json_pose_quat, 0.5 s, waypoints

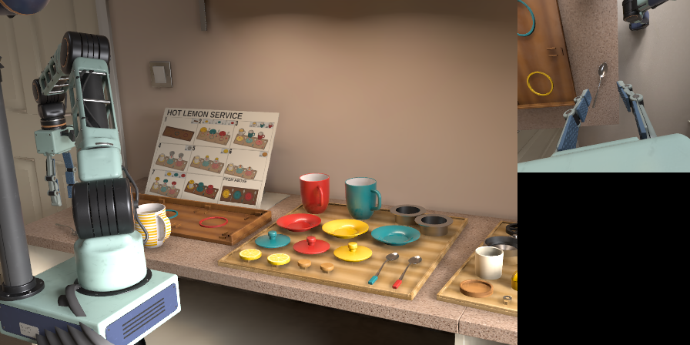R 354 467 915, -1 -1 -100, -98 -18 1, 61. Base. Camera -829 -866 1411, 82 50 -27, 50 -86 -6
{"arm": {"position": [0.354, 0.467, 0.915], "rotation": [0.007, 0.769, -0.640, 0.002], "gripper": 0.061}, "base": [0.000, 0.000, 0.000]}

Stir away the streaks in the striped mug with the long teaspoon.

{"arm": {"position": [0.378, 0.521, 0.857], "rotation": [0.003, 0.596, -0.803, 0.002], "gripper": 0.046}}
